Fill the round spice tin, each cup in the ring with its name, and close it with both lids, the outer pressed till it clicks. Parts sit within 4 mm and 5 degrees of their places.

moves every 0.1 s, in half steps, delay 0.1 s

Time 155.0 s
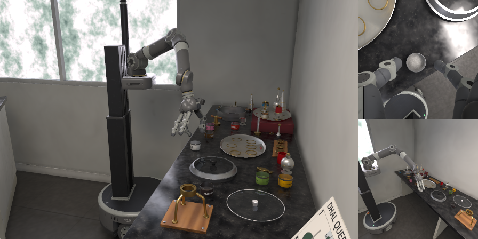C516 R520620612520594472424497435064t500455676i530624658m500543678r470624657e493507717

R501526502e508518497
R501552502
R501562502
R498554501
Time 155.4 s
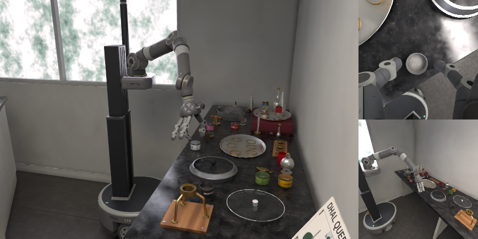C516 R520629612520594472424497435064t500455676i530624658m500543678r470625657e495513715

R498538501
R500522500
R500508500
hold
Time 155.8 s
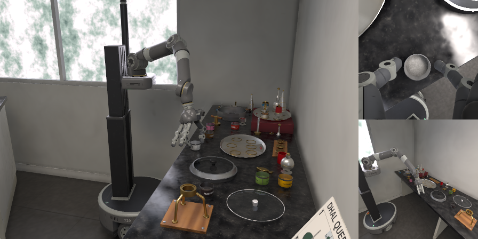C516 R520635612520594472424497435064t500455676i530624658m500543678r470625657e495516713

hold
hold
R500500500501500502500t500504500m500496500
Rt500505500m500495500
Rt500505500
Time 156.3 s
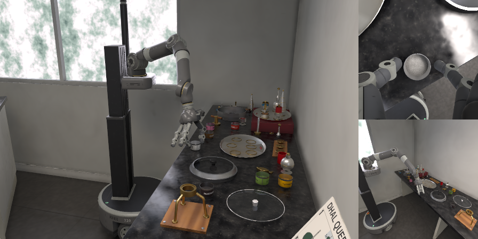C516 R520635612520594472424496435062t500456676i530624658m500541678r470625657e495516713

Rt500505500m500495500
Rt500505500m500496500
Rt500505500m500496500
Rt500505500m500496500
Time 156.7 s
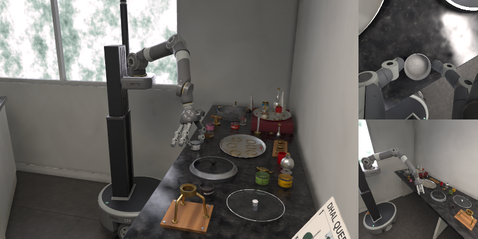C516 R520635612519594472424496435052t500461676i530624658m500536678r470625657e495516713

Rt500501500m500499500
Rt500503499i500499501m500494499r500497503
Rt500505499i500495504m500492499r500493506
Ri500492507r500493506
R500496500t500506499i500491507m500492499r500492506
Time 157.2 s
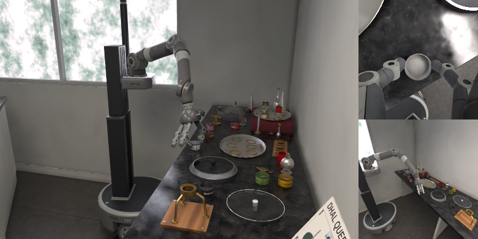C516 R520635612519594472424496435048t500463676i530619662m500534678r470619662e495516713

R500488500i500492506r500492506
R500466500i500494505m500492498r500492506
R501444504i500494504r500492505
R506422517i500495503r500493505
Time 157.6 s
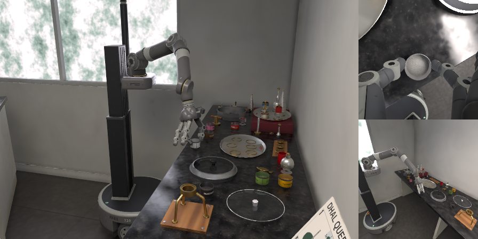C516 R520628612520594472424496435041t500466676i530611668m500530677r470610668e495512715

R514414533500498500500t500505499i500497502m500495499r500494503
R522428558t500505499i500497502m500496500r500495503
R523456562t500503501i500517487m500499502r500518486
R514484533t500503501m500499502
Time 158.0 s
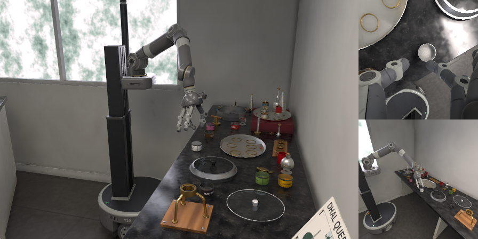C516 R524613623520594472425497434031t500471675i530610669m500525677r470607670e496499726

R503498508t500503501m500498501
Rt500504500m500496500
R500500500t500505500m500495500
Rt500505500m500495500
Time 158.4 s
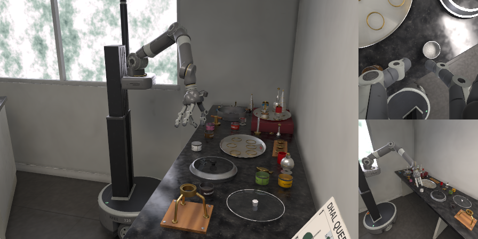C516 R524613624520594472425496434024t500475676i530624657m500522678r470624657e496498727

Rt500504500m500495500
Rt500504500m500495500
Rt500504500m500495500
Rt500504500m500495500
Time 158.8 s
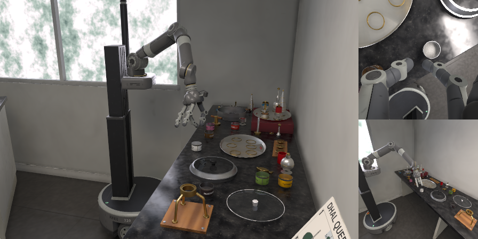C516 R524613624520594472425496434015t500479676i530625657m500517678r470624657e496498727

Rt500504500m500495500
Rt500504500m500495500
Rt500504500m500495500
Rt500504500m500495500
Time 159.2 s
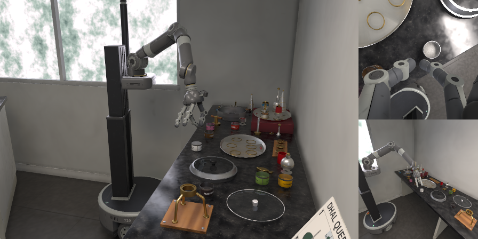C516 R524613624520594472425496434005t500483676i530625657m500512678r470624657e496498727

Rt500504500m500496500
R497502491t500493500m500511500
R492508471t500483500m500520500
R489518455t500477500m500527500
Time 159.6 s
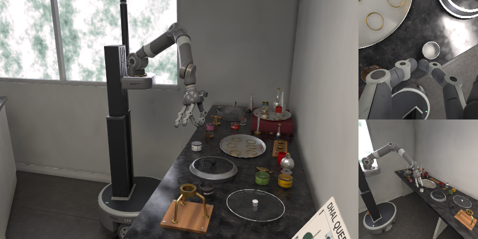C516 R523614621520594472425496434013t500481676i530625657m500517678r470624657e496500725

R486526448t500475500m500526500
R487526451499502498500
R492520465
R495514480
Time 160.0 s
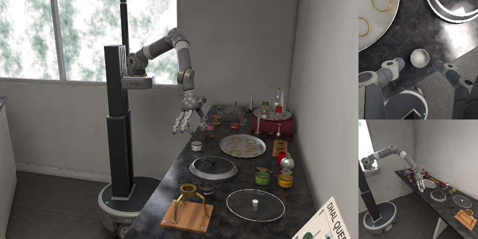C516 R521619611520594472424497435061t500457676i530625657m500541678r470624657e494508716

R497506492
R499500498
hold
hold
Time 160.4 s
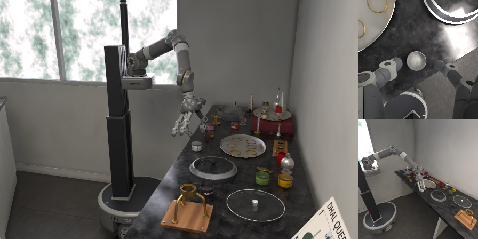C516 R521620610520594472424497435064t500456676i530625657m500543678r470624657e493509715

R502526499
R502552499
R500562500
R497554499
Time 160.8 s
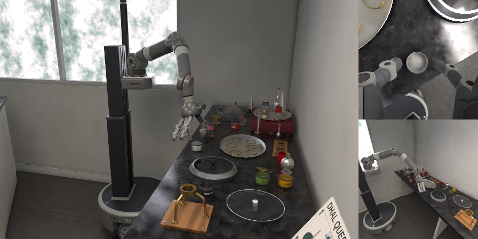C516 R521629609520594472424497435064t500456676i530625657m500543678r470624657e494514713

R498538501
R500522500
hold
hold
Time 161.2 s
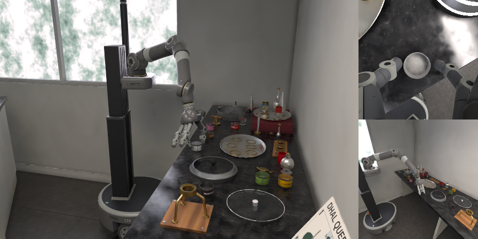C516 R521635609520594472424497435064t500456676i530625657m500543678r470624657e494518711

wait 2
R500500500t500504500m500496500
Rt500505500m500495500
Rm500495500
Rt500505500m500495500
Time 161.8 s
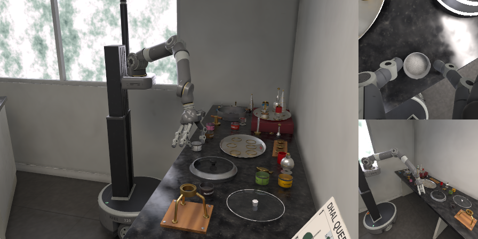C516 R521635609520594472424497435059t500458676i530625657m500540678r470624657e494517711

Rt500505500m500495500
Rt500505500m500495500
Rt500501500m500499500
Rt500502499i500499501m500495499r500499501
